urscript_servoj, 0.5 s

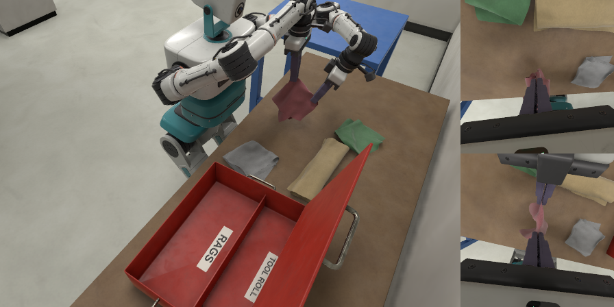R joints 126 -3 -84 81 121 -98 79, 342 89 228, 7 0 -100, 14 -99 1, 2. L joints 109 22 -92 73 126 -109 -114, 434 102 167, -35 -7 -93, 16 -99 1, 3. Torso joints 286. Base. Camera 704 -803 904, -38 53 -76, 81 59 1
servoj([2.1967, -0.0453, -1.4742, 1.4193, 2.1152, -1.7033, 1.3853]) # right
rq_move(251) # right
servoj([1.9103, 0.3813, -1.6029, 1.2663, 2.1908, -1.9108, -1.9889]) # left
rq_move(249) # left
set_torso([0.286])
set_base([0.000, 0.000, 0.0000])

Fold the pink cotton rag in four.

servoj([1.9098, 0.3812, -1.6028, 1.2671, 2.1907, -1.9104, -1.9879]) # left
rq_move(243) # left
set_base([0.000, 0.000, 0.0003])
